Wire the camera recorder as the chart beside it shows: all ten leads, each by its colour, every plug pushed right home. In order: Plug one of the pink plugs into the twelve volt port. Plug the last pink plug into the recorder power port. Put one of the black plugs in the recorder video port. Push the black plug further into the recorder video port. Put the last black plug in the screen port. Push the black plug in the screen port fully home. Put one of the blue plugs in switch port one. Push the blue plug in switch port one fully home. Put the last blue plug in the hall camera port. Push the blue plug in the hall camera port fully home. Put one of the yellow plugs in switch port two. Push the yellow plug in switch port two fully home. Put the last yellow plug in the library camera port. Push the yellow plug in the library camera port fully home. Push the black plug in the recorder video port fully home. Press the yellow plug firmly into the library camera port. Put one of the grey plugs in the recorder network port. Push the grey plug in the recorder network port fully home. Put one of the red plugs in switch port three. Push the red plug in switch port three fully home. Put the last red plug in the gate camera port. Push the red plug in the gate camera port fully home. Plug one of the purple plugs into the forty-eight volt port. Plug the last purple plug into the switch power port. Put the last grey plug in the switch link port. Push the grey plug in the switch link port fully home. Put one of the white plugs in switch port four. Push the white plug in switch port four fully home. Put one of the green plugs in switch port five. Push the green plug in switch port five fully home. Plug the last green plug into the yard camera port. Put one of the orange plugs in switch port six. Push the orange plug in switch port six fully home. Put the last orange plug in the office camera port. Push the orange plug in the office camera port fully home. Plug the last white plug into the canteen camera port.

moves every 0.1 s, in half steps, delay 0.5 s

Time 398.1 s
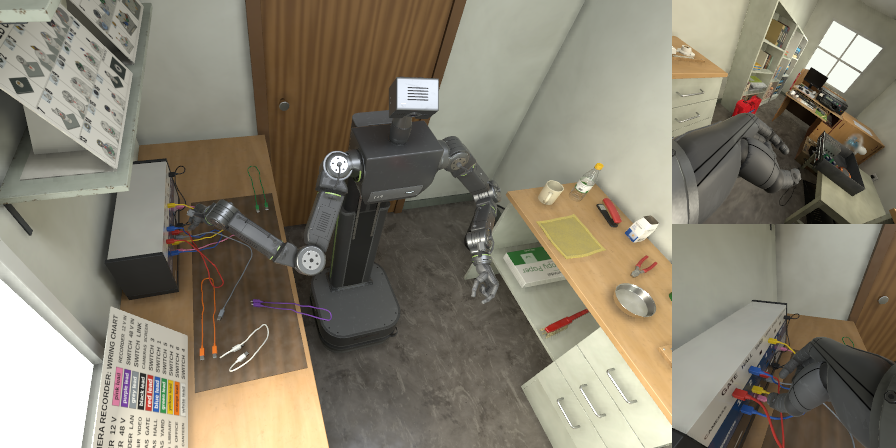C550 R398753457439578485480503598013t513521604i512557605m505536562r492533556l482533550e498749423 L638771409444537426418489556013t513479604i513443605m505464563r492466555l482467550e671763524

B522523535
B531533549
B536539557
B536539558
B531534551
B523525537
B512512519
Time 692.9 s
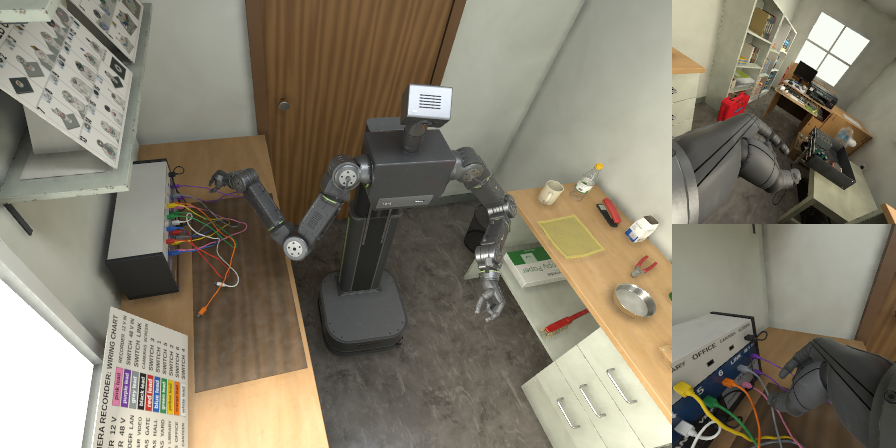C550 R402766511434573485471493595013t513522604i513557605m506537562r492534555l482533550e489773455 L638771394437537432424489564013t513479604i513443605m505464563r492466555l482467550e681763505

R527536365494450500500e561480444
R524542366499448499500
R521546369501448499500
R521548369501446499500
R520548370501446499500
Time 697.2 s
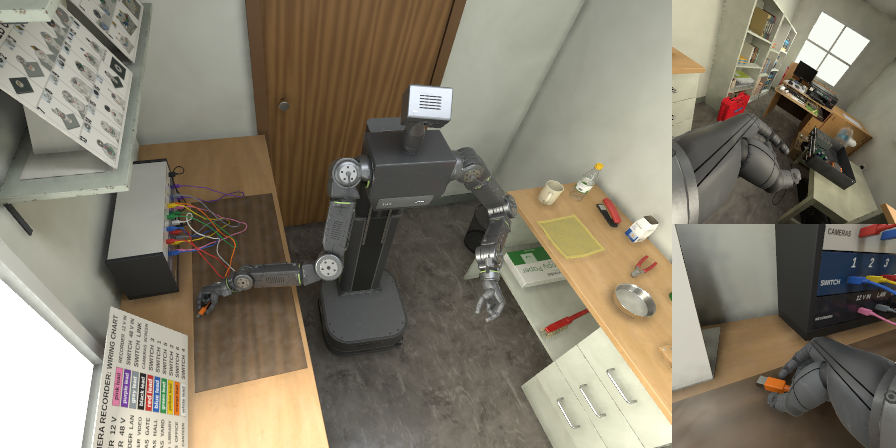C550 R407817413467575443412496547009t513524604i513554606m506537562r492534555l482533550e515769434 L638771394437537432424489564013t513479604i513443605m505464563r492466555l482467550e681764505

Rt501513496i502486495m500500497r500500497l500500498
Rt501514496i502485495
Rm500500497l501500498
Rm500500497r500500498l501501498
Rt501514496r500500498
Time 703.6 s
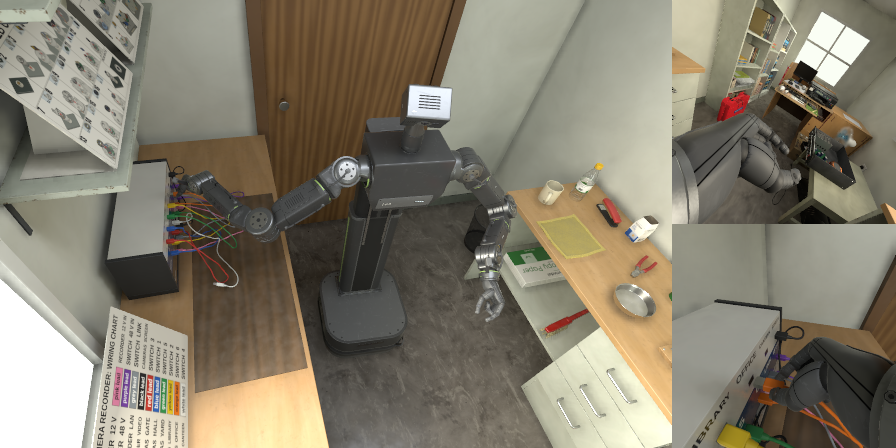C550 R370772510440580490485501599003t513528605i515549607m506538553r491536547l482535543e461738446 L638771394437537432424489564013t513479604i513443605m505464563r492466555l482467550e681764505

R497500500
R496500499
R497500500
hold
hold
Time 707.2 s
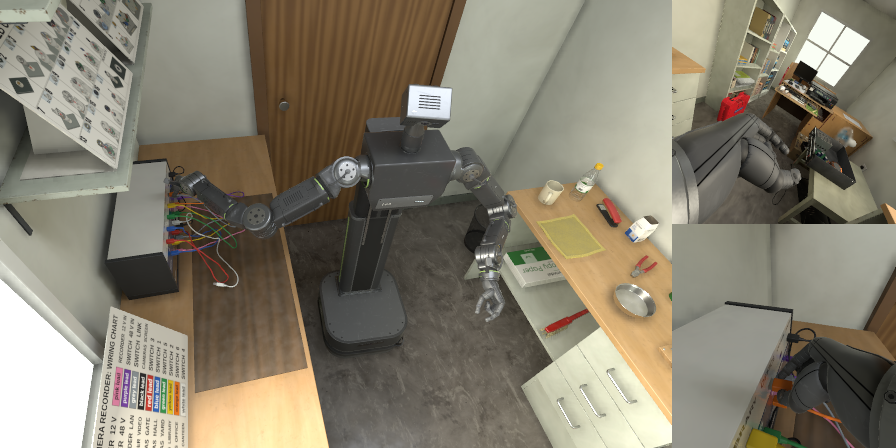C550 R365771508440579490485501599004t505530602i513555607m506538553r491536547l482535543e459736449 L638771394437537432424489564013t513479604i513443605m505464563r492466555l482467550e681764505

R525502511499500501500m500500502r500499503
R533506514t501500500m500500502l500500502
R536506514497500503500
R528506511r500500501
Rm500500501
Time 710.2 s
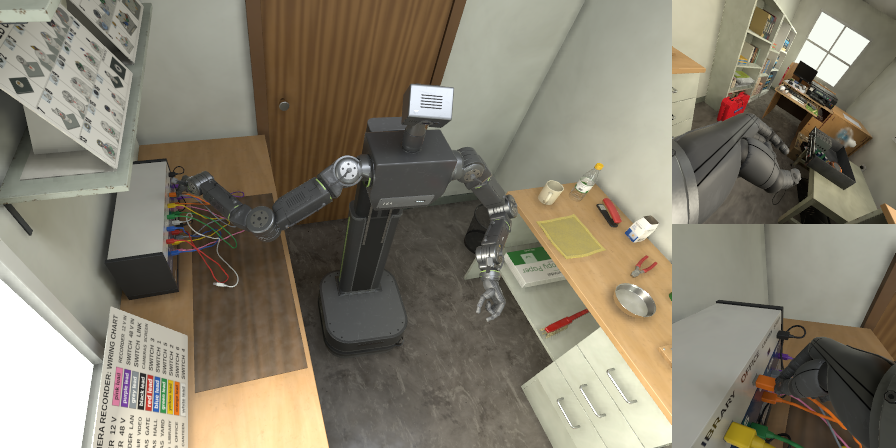C550 R370772509439579489485502599000t510537605i514544606m505536559r492534553l483533548e461737446 L639771394437537432424489564013t513479604i513443605m505464563r492466555l482467550e681764505

R487504496
Rm500501498r500501498l500501499
R483506498
R484506497
R488504492
R490502491
R488502492r500501499l500501499
R487502494
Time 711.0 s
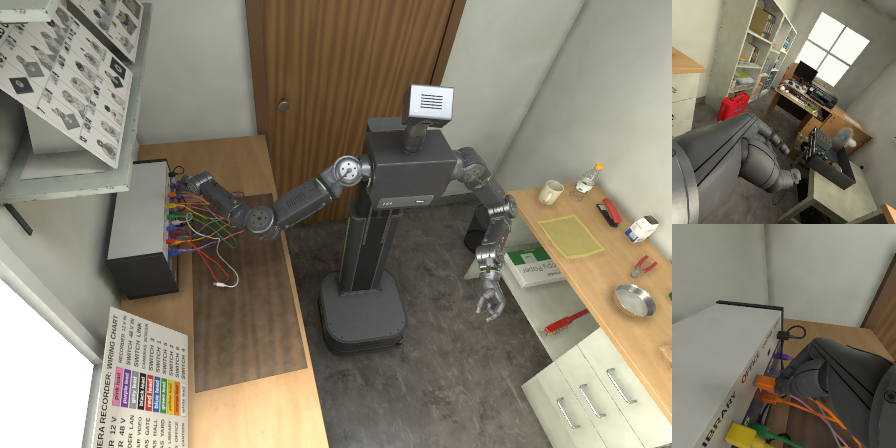C550 R370772509439578489485502599000t510537605i514544606m505537554r492534549l482533544e460737447 L639771394437537432424489564013t513479604i513443605m505464563r492466555l482467550e681764505

R486504495
hold
hold
hold
R491504498
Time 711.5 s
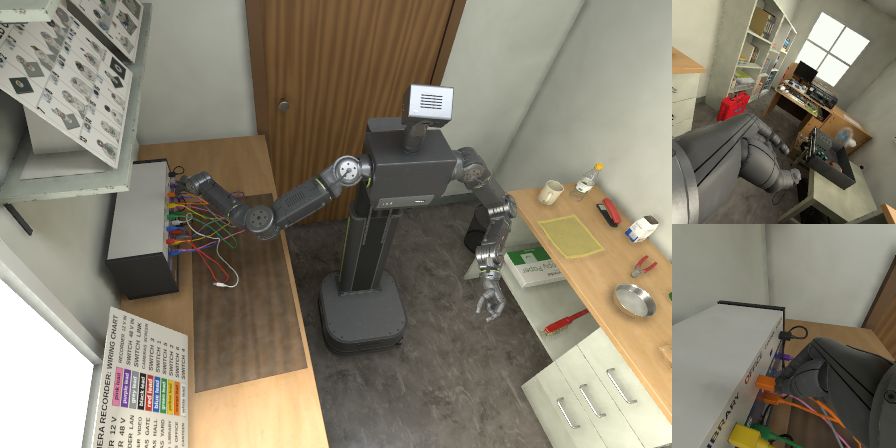C550 R369772509439579489485502599000t510537605i514544606m505538553r492535548l482534544e460737447 L638771394437537432424489564013t513479604i513443605m505464563r492466555l482467550e681764505

R496502499
R497500500
R499500501t505516493r499501500
Rt504509496i503487495m500500502r500500501l500500501
R500500500t503496499i500500499m500500504r500499503l500499503
Rt502488500i498510500m500499507r500498507l501498506
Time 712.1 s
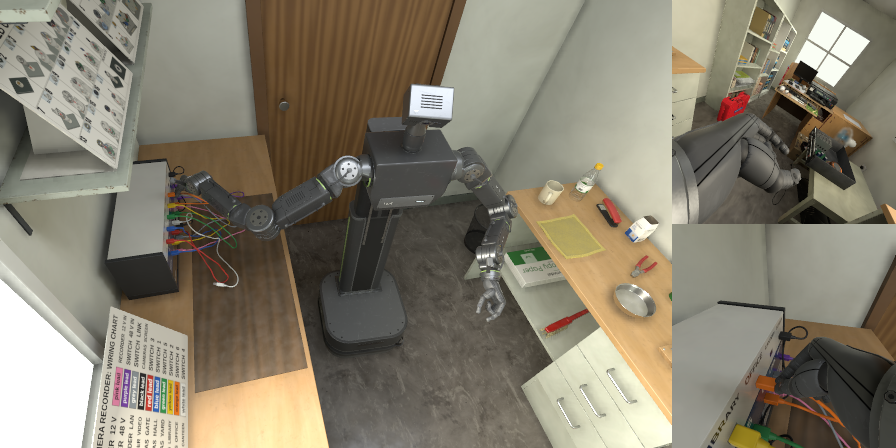C550 R369772509439579489485502599000t510537605i514544606m505538553r492535547l482535543e460737447 L639771394437537432424489564013t513479604i513443605m505464563r492466555l482467550e681764505

R496498499t500487499i496512499m500500505r500499505
Rt500487500i497512499m500500505
Rt501493500i498509499m500500502r500500502
Rt500499500i499502500l500500501
Rm500500501r500500502l500500501
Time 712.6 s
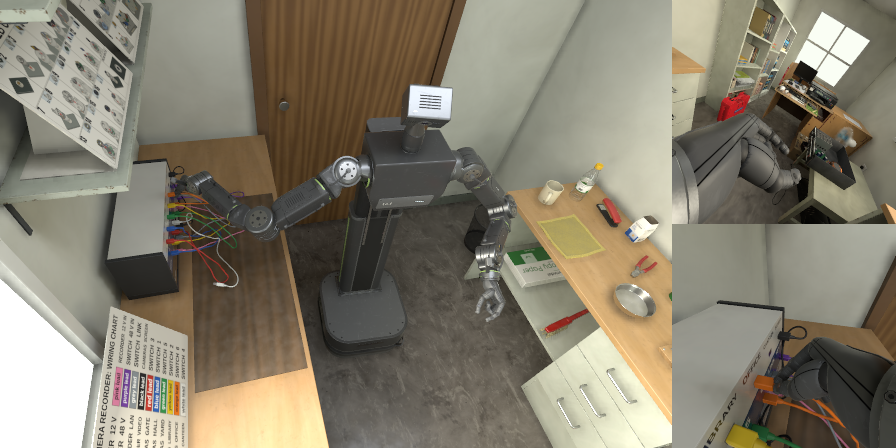C550 R369772510439579489485502599000t512534604i516545606m505538556r492535549l482534545e460737447 L638771394437537432424489564013t513479604i513443605m505464563r492466555l482467550e681764505

R507496504i500497501
R512492505m500500501
R514490505
R516488506
R520482507
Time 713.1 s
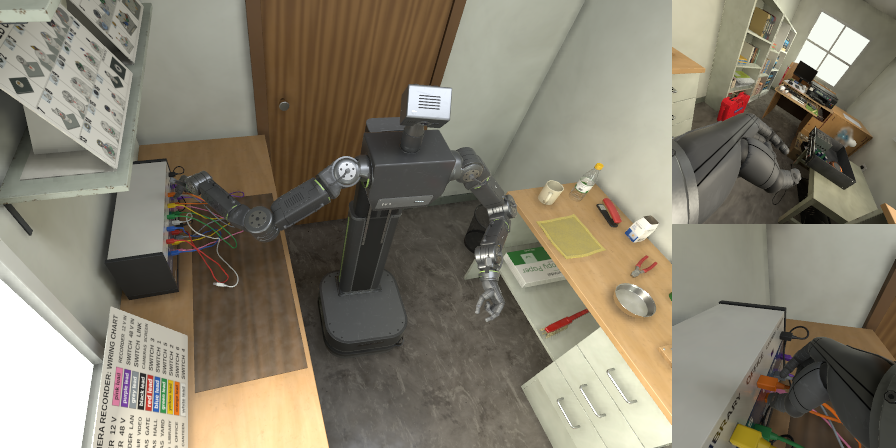C550 R369772509439579489485502599013t513522604i512558605m505537561r492534555l482533549e460737447 L638771394437537432424489564013t513479604i513443605m505464563r492466555l482467550e681764505

R526476507
R532470507
R539470505
R551468500
R563466492
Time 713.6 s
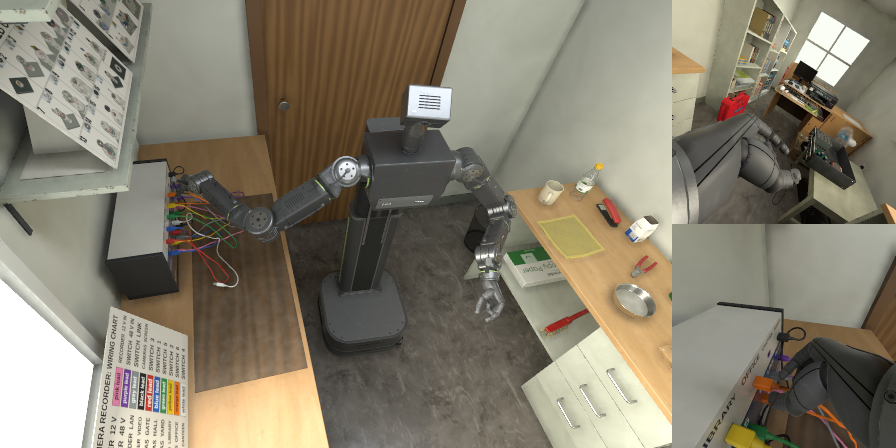C550 R371770510439579489485502599011t512523604i512555606m505537562r492534555l482533550e461737445 L638771394437537432424489564013t513479604i513443605m505464563r492466555l482467550e681764505

R576466485
R581468479
R571476481
R554482484
R534490493
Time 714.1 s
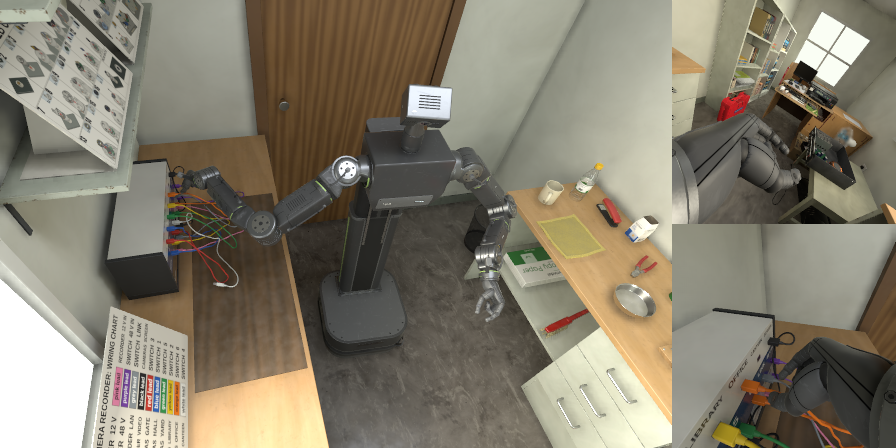C550 R377765511439578489485502599011t512523604i512555606m505537562r492534555l482533550e463737442 L638771394437537432424489564013t513479604i513443605m505464563r492466555l482467550e681764505

hold
hold
R501498501
hold
hold
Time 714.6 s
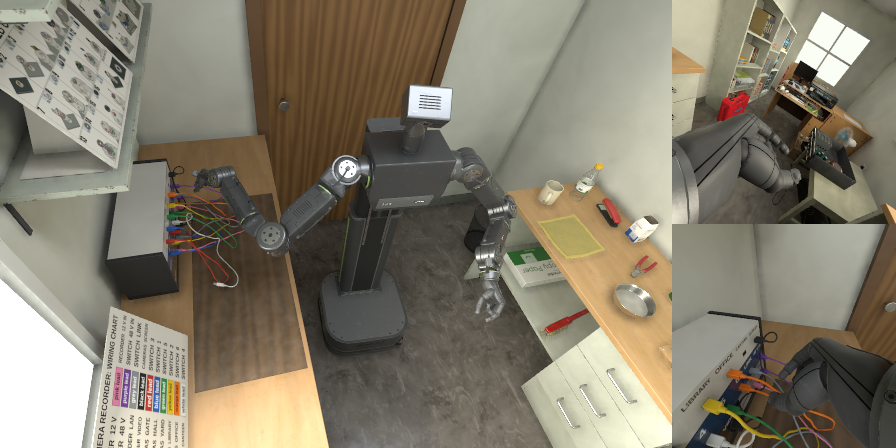C550 R391760507439578489485502599011t512523604i512555606m505537562r492534555l482533550e471739434 L638771394437537432424489564013t513479604i513443605m505464563r492466555l482467550e681764505

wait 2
R511502491500500503500t500498501i500502500e517510491
R523504475500500506500e536518478
R543508447501500511500t500499500e567526458
R560510422499502516500
R576514401498502520500
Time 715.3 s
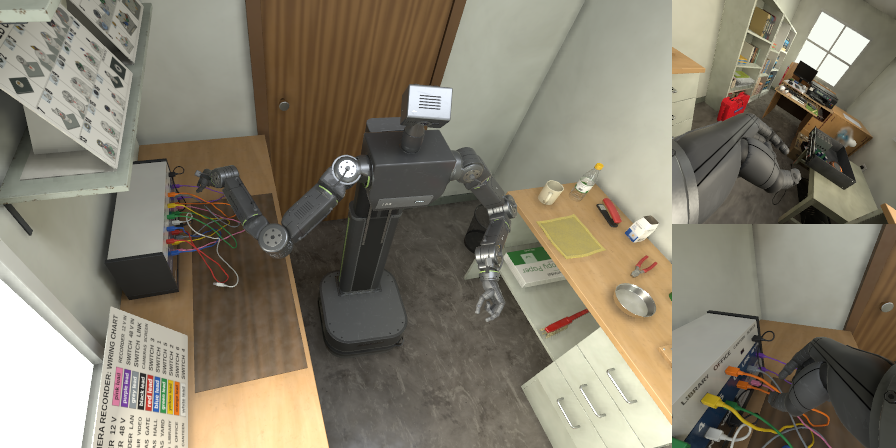C550 R393759506439579489485502599011t512523604i512555606m505537562r492534555l482533550e472739433 L638771394437537432424489564013t513479604i513443605m505464563r492466555l482467550e681764505

R585516388498502523500
R589516383497500524500
R590518382497500524500
R587520382498502523500e667466449
R584526382498502520500
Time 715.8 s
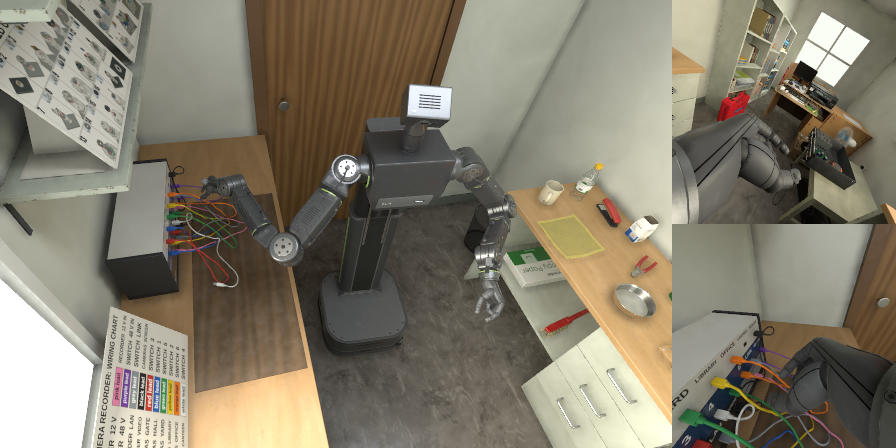C550 R399761497434575489485501599013t512522604i513557606m505537562r492534555l482533550e481743427 L638771394437537432424489564013t513479604i513443605m505464563r492466555l482467550e681764505

R575540387499504510500
R564556390501504499500e577382462
R545576390501504484500e550418478
R533592392501502474500e537482498
R525600401503506470500e529534513
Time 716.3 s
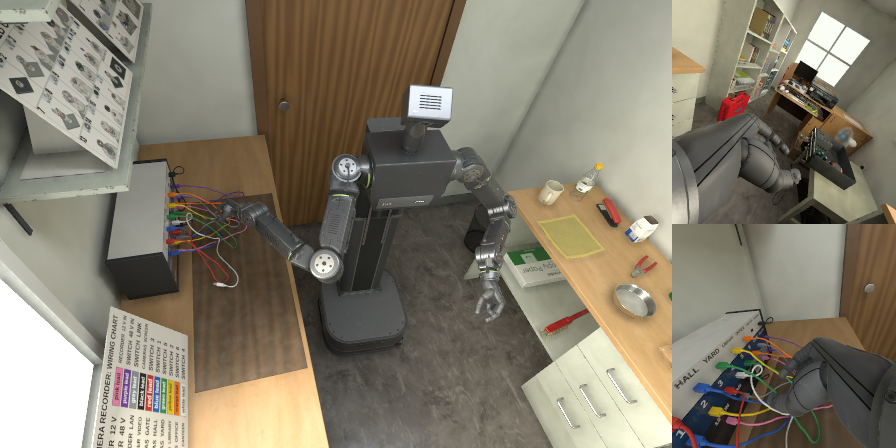C550 R418765471422562490486499599013t512522604i513557606m505537562r492534555l482533550e518740412 L638771394437537432424489564013t513479604i513443605m505464563r492466555l482467550e681764505

R524604417503510470500e512544514
R522602431502514477500e502548515
R518598444501516487500e497554519
R515592460500518500500e496560523
R514582472499518507500
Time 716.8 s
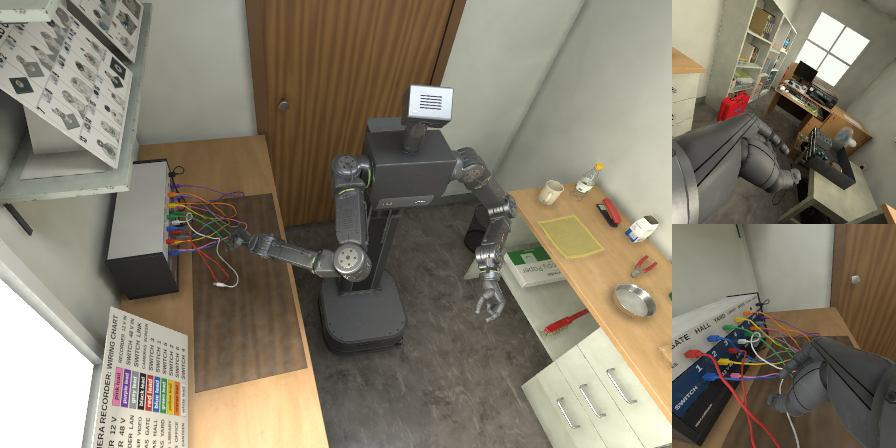C550 R427778452427567492489500599013t512522604i513557606m505537562r492534555l482533550e529727408 L638771394437537432424489564013t513479604i513443605m505464563r492466555l482467550e681763505

R510566482499516510500
R507548490499512507500
R504528496
hold
hold
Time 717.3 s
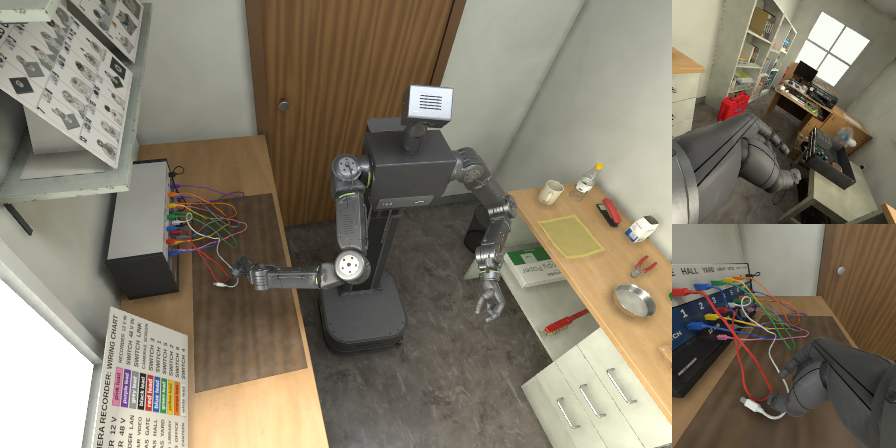C550 R431798439434575500499499600013t512522604i513557606m505537562r492534555l482533550e531738412 L638771394437537432424489564013t513479604i513443605m505464563r492466555l482467550e681763505

hold
hold
hold
hold
R494504500503502503500t500501500i500499500
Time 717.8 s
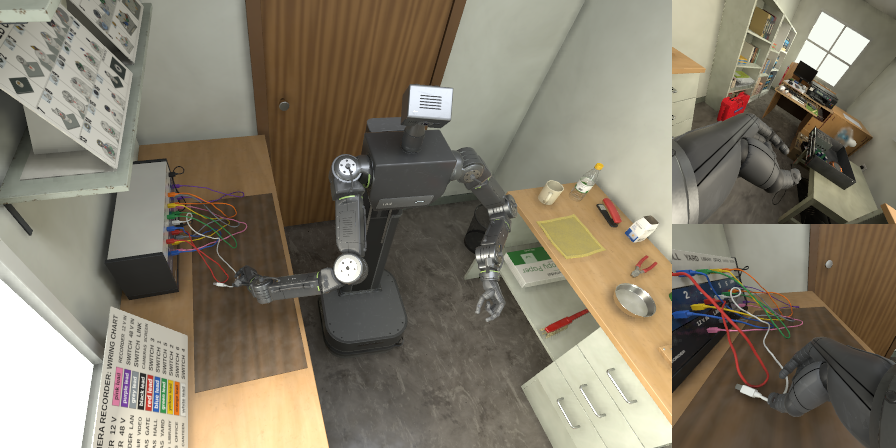C550 R432806437431572504506500600013t512522604i513557606m505537562r492534555l482533550e530747416 L638771394437537432424489564013t513479604i513443605m505464563r492466555l482467550e681763505

R489510501506504505500
R477522498512506508500
R469530499515508511500
R466536499518508510500
R470538500515506511500
R477534501510504507500
R485530502
R490524502
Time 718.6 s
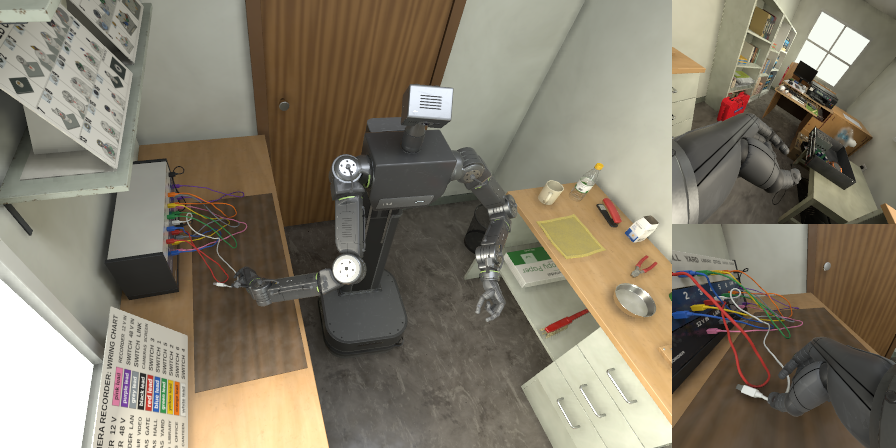C550 R430808437429570509508496600012t512522604i513556606m505537562r492534555l482533550e527752418 L638771394437537432424489564013t513479604i513443605m505464563r492466555l482467550e681763505

R493518502
R490510505500500500500
R485506505e480500501
R478502507
R476500506
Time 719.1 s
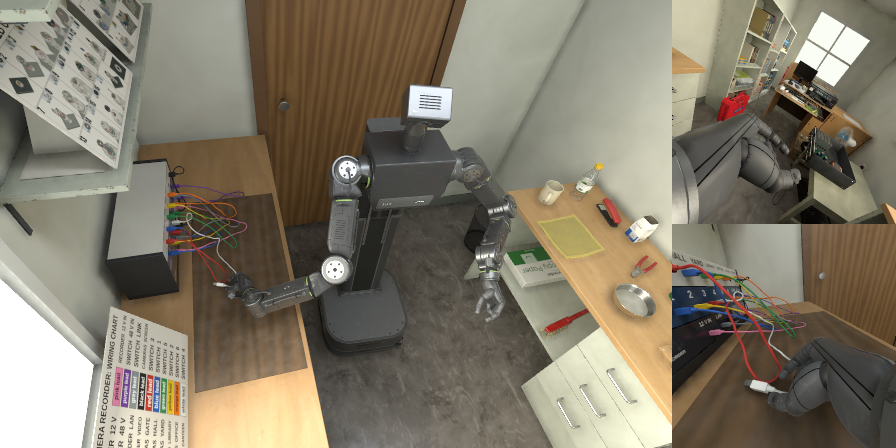C550 R425814437426565518513488598012t512523604i513556606m505537562r492534555l482533550e520758423 L638771394437537432424489564013t513479604i513443605m505464563r492466555l482467550e681763505

R478500507
R481498507
R486500506
R490498505
hold
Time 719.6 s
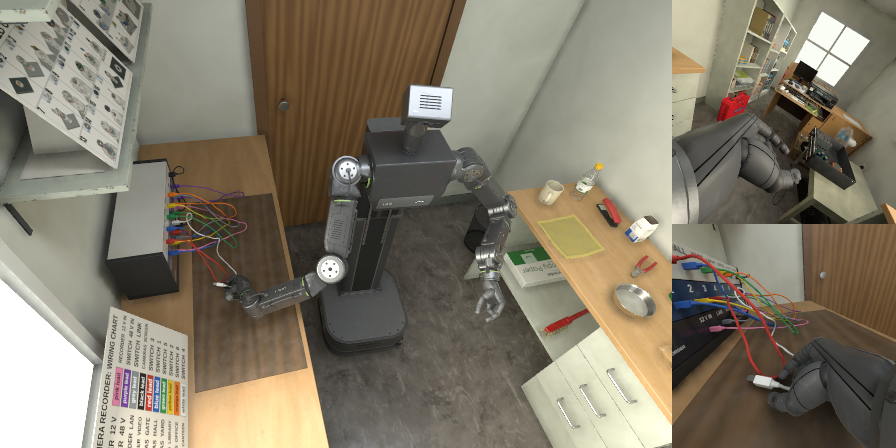C550 R423817437426565518513488598012t512523604i513556606m505537562r492534555l482533550e516760424 L638771394437537432424489564013t513479604i513443605m505464563r492466555l482467550e681763505

hold
hold
Rt500504500i500494500
hold
Rt501504500i501493500
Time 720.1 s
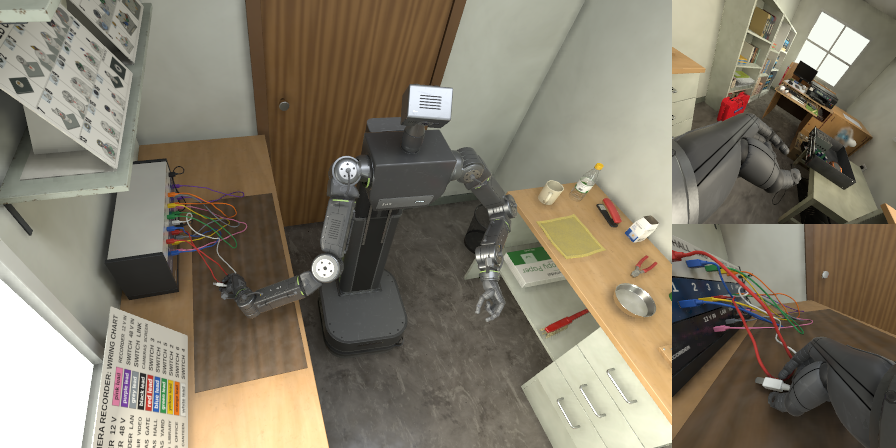C550 R419817438426565518513488598012t512523604i513556606m505537562r492534555l482533550e513760425 L638771394437537432424489564013t513479604i513443605m505464563r492466555l482467550e681763505

Rt500504500i501493500
Rt500504500i501493500
Rt500503499i501495498
Rt501507497i502491496m500499498r500500498l500500499
Rt501512495i502488494m500500497l500500498
Rt501512496m500500497r500500497l501500498
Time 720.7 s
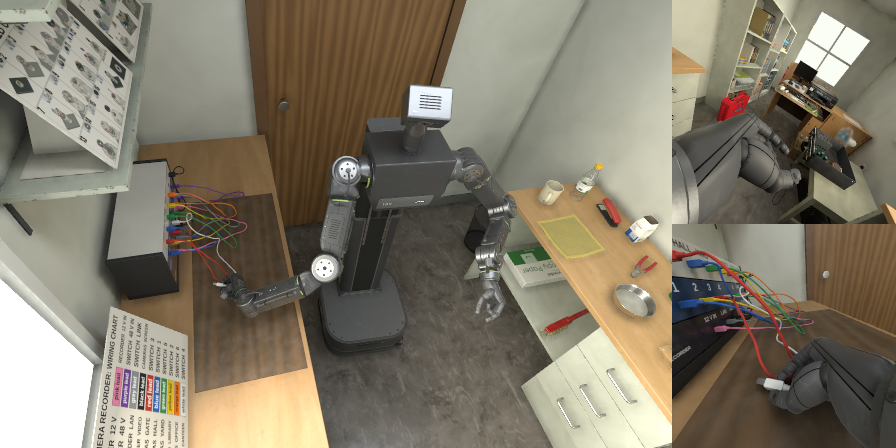C550 R419817438426565518513488598005t513526604i513550606m505537562r492534555l482533550e513760425 L638771394437537432424489564013t513479604i513443605m505464563r492466555l482467550e681763505

Rt501512497m500500497l501500498
Rm500500497r500500498l501500498
Rr500500498l500500498
hold
Rm500500498r500500498l500500498
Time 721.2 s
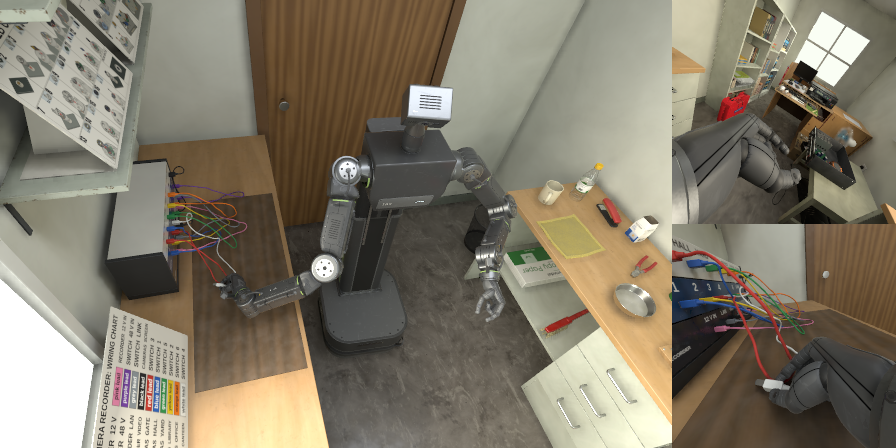C550 R419817438426565518513488598002t513527604i514547605m505537560r492534554l482533548e513760425 L638771394437537432424489564013t513479604i513443605m505464563r492466555l482467550e681763505

hold
R500494500m500500498r500500498l500501498
R501484499
R503468497497500500500m500500498r500501498
R504450496493498499500
R508428494486496495500e537442453
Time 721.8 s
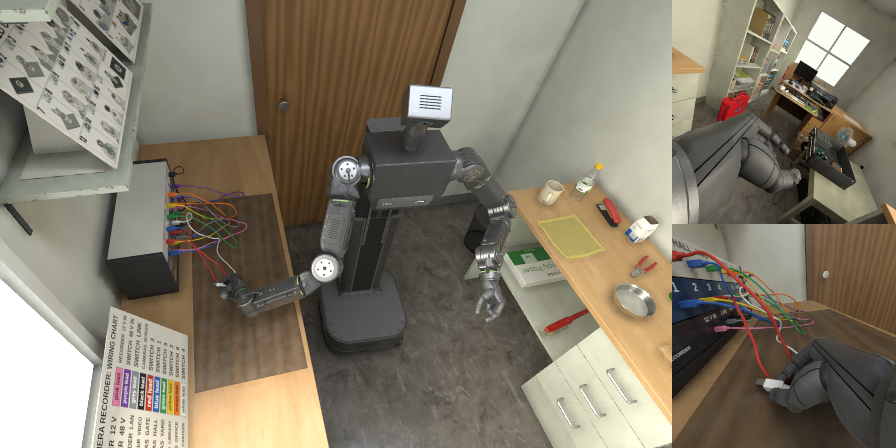C550 R419817438426565518513488598002t513528604i513548605m506537556r492534550l482533545e513760425 L638771394437537432424489564013t513479604i513443605m505464563r492466555l482467550e681763505

R514406494475494491500
R518386495467490486500
R520372496459488482500m500501499r499501499l500501499e530342425
R521364497456488480500e508310432
R523362499456488480500e489288450
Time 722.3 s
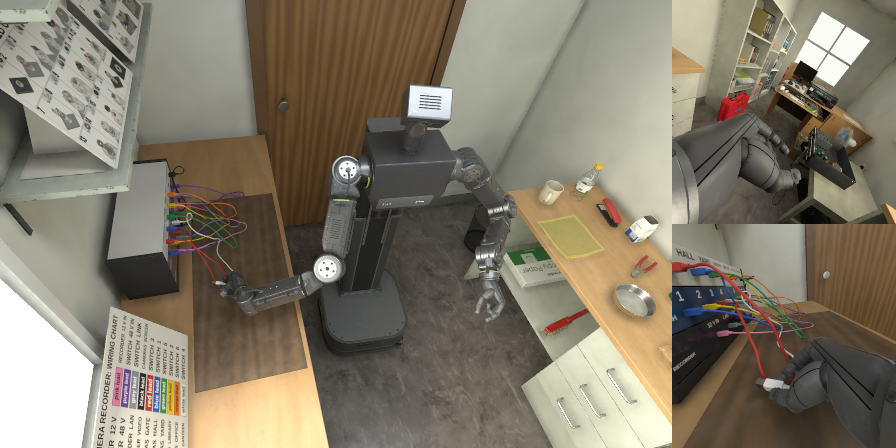C550 R419812438426565516512490599002t513528604i513548605m506537553r492534548l482534544e515758423 L638771394437537432424489564013t513479604i513443605m505464563r492466555l482467550e681763505

R521368500459488477500e476284473 Le497498500
R520378502462488477500e470296497
R516402501469490480500e477338511
R511428502477494484500e478384518
R507458501
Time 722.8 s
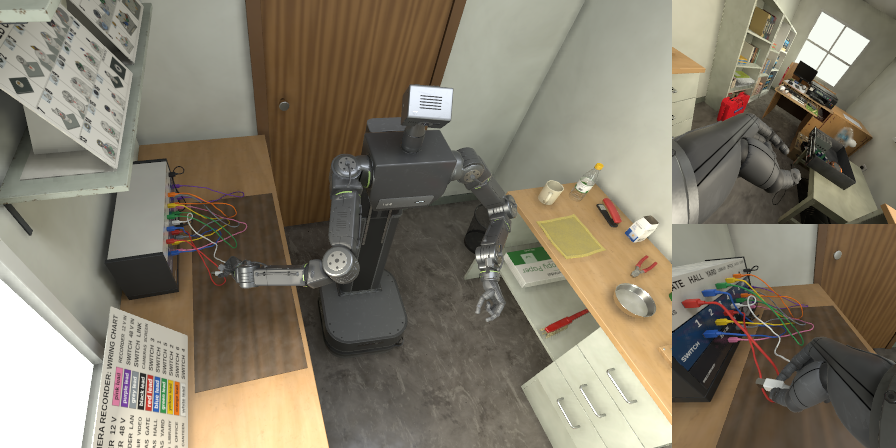C550 R423788435433574493505514599003t513528604i513548605m506538553r491535547l482535543e521733409 L638771394437537432424489564013t513479604i513443605m505464563r492466555l482467550e681764505

hold
R501492501
hold
R500498503
hold
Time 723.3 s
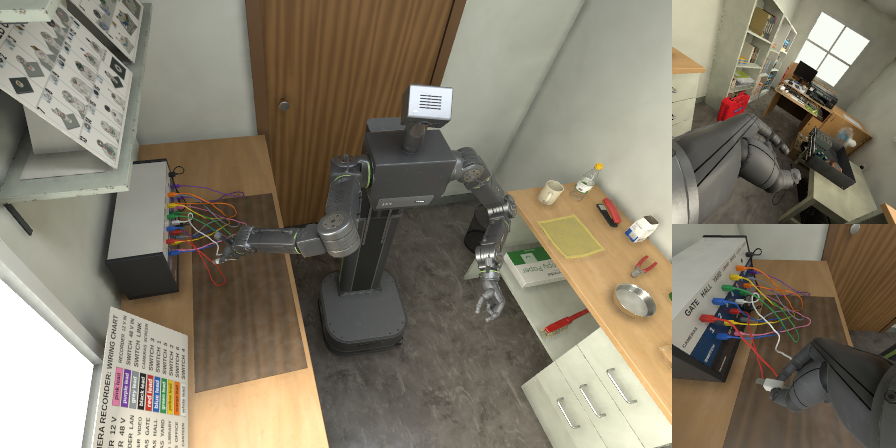C550 R427768434445578471502536593003t513528604i513548605m506538553r491535547l482535543e517695407 L638771394437537432424489564013t513479604i513443605m505464563r492466555l482467550e681764505

hold
B497500499
B488498493
B476497485
B463495478
B452494471
B443494466
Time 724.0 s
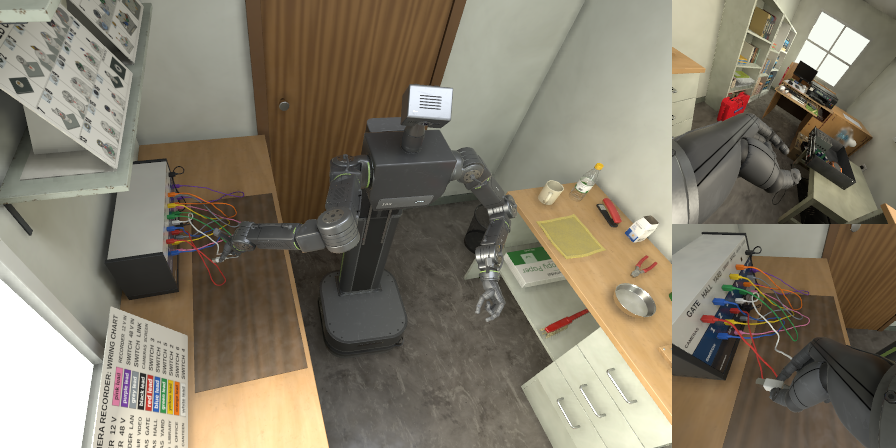C550 R427766434446579470502537593003t513528604i513548605m506538553r491535547l482535543e516691408 L638771394437537432424489564013t513479604i513443605m505464563r492466555l482467550e681764505

B438494462
B435493461
B435493461
B438493462
B444494465
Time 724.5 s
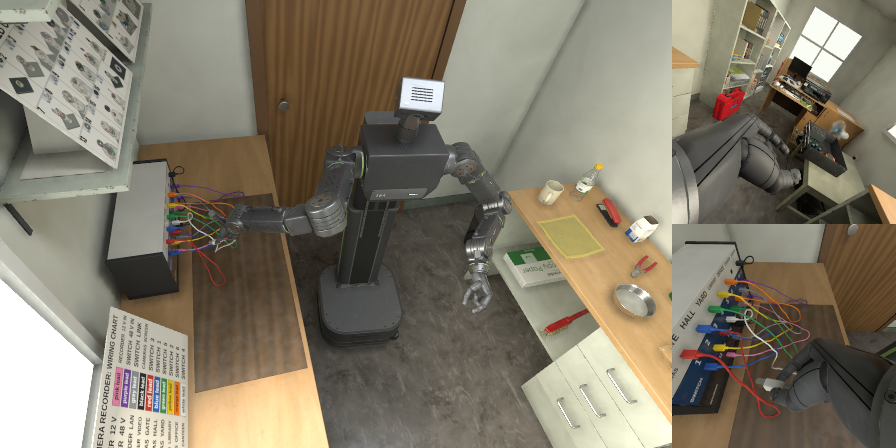C550 R417766461444579474509537592003t513528604i513548605m506538553r491535547l482535543e501691434 L624771406432537436429489569013t513479604i513443605m505464563r492466555l482467550e675763516

B452495471
B462496478
B475497485
B488498492
hold
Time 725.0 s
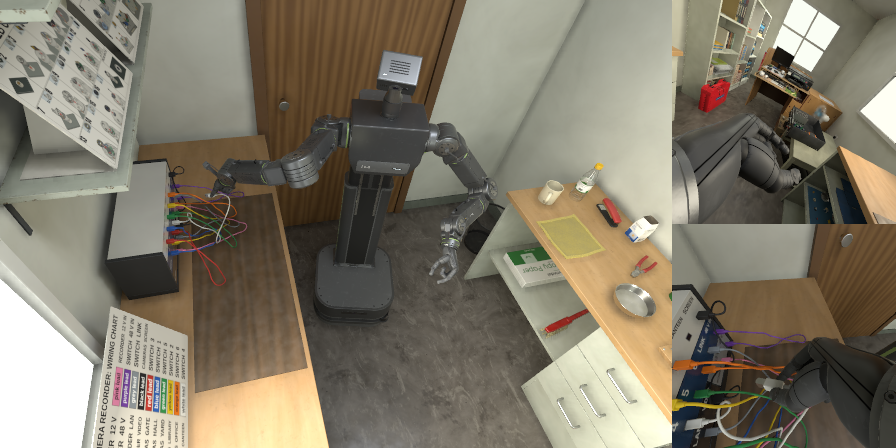C550 R404766511441579481521537590003t513528604i513548605m506538553r491535547l482535543e487691468 L603771430425537445438489578013t513479604i513443605m505464563r492466555l482467550e668764530

hold
hold
hold
hold
hold
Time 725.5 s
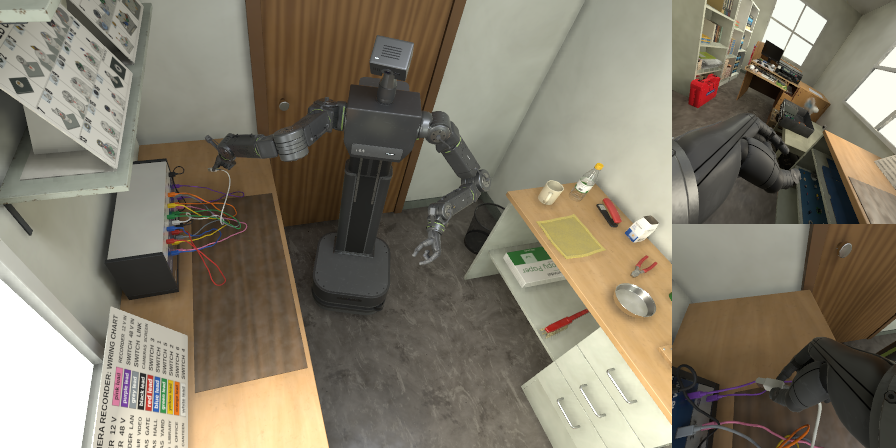C550 R400766541440579485527538589003t513528604i513548605m506538553r491535547l482535543e479691491 L593770445421537451444489582013t513479604i513443605m505464563r492466555l482467550e664764540

hold
hold
hold
hold
hold
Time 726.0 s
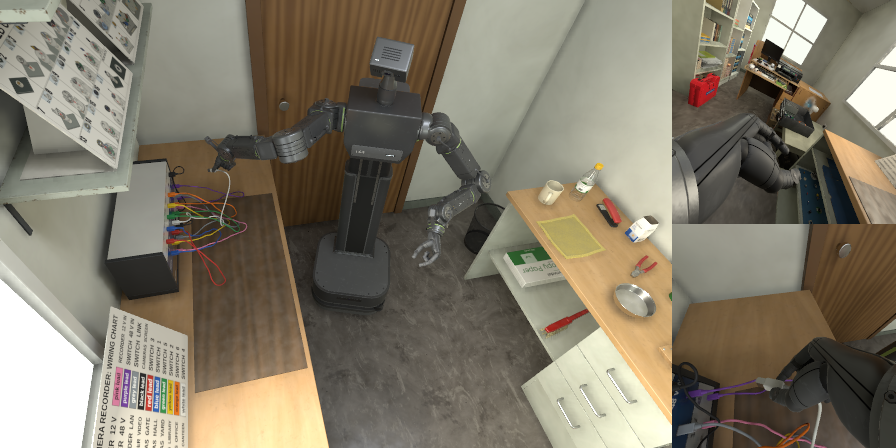C550 R400766540440579485527537589003t513528604i513548605m506538553r491535547l482535543e479691491 L593771444421537451444489582013t513479604i513443605m505464563r492466555l482467550e664764540

hold
hold
hold
hold
hold
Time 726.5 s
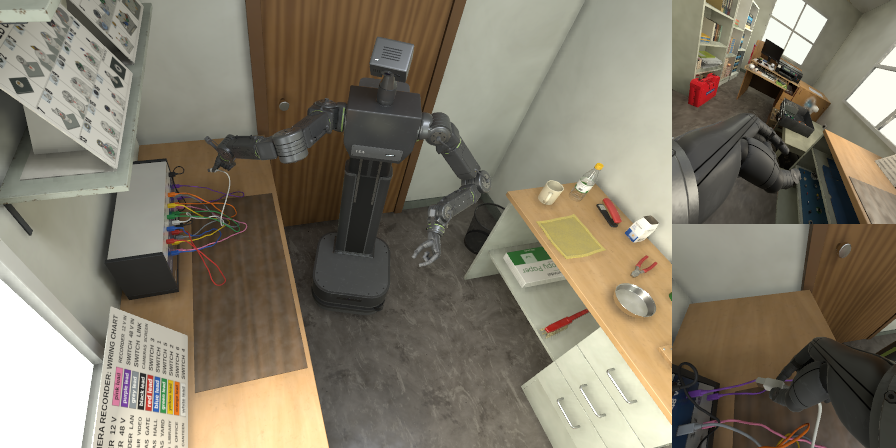C550 R400766539440579485527537589003t513528604i513548605m506538553r491535547l482535543e479691491 L593771444421537451444489582013t513479604i513443605m505464563r492466555l482467550e664764540

hold
hold
hold
hold
hold
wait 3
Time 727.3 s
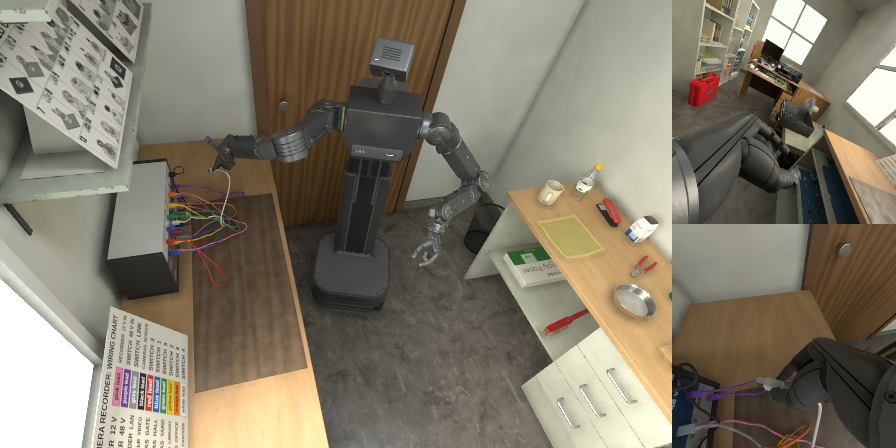C550 R400766540440579485527537589003t513528604i513548605m506538553r491535547l482535543e479691491 L593771444421537451444489582013t513479604i513443605m505464563r492466555l482467550e664764540

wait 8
Rt500512496i502489497r500501500
hold
hold
hold
Ri502487495
hold
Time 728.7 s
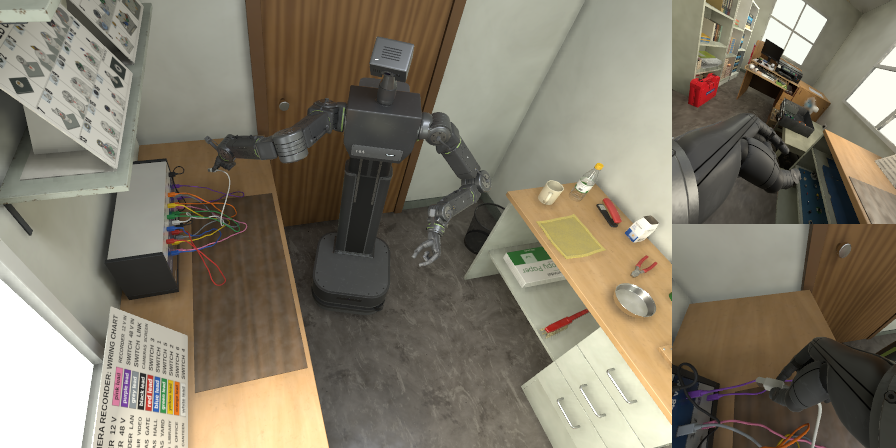C550 R400766540440579485527537589003t513528604i513548605m506538553r491535547l482535543e479691491 L593771444421537451444489582013t513479604i513443605m505464563r492466555l482467550e664764540

hold
hold
hold
hold
hold
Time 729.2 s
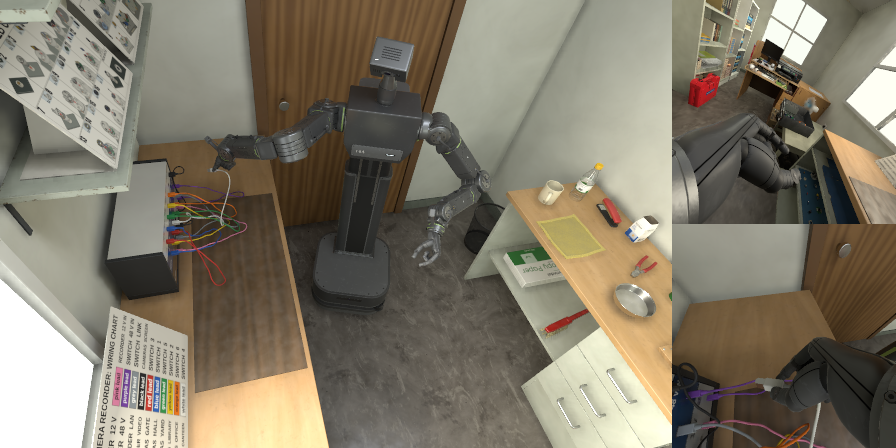C550 R400766540440579485527537589002t513529604i514549606m506538552r491536547l482535543e479691491 L593771444421537451444489582013t513479604i513443605m505464563r492466555l482467550e664764540

hold
hold
hold
hold
hold
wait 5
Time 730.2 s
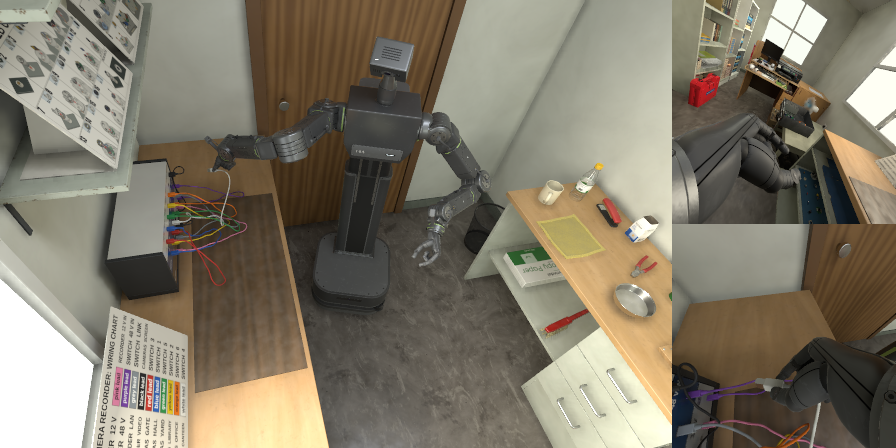C550 R400766540440579485527537589002t513529604i514548606m506538552r491536547l482535543e479691491 L593771444421537451444489582013t513479604i513443605m505464563r492466555l482467550e664764540

R499496499496498502500
R494492495492494506500t501510497
R485488487482490511500
R479482478475484513500
R472478472467480513500
R469474469462478509500e446390584
R467474468458478505500e442402591
R466472469456478501500e445422588
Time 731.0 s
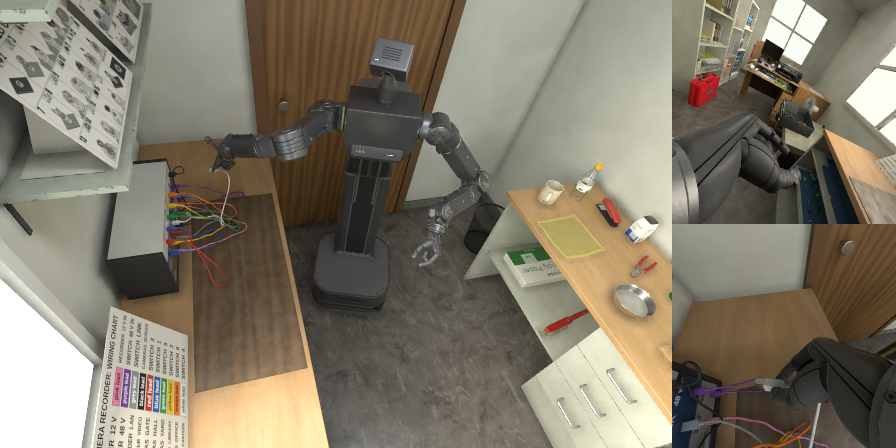C550 R400766539439577482525540588002t513529604i514548606m506538552r491536547l482535543e479690491 L593771444421537451444489582013t513479604i513443605m505464563r492466555l482467550e664764540

R466478469456478498500e449446581
R467484473456480498500
R474496482456482501500
R478504491455486505500
R482514500452490511500
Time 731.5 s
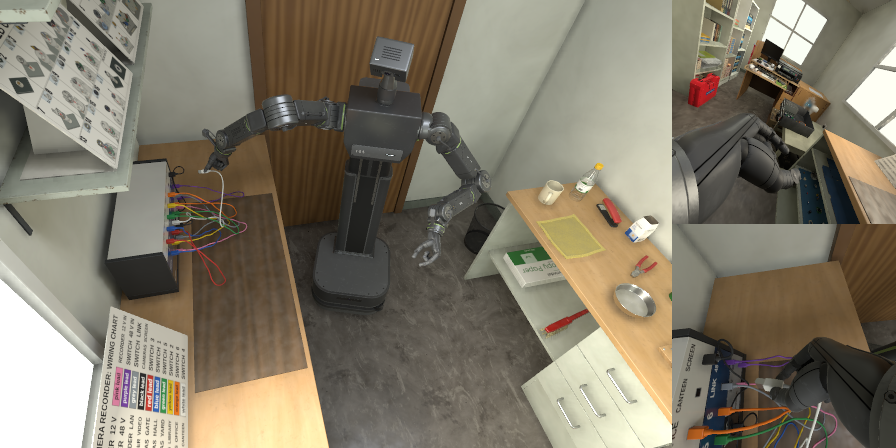C550 R393761531439565454510563577002t513529604i514548606m506538552r491536547l482535543e468669507 L593771444421537451444489582013t513479604i513443605m505464563r492466555l482467550e664763540

R483520504451494512500
R485524508451498512500
R485526508451498510500
R486526509449498506500
R486526509449498503500
